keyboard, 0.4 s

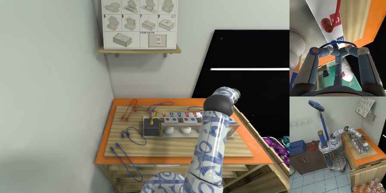R 569 646 582, 28 92 28, 65 -40 64, 0, tips 0 -2 132, 7 7 134, -7 7 134. Base. Head 0 40. Camera 1606, 0 64 77, 100 0 0

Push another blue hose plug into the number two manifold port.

> r10
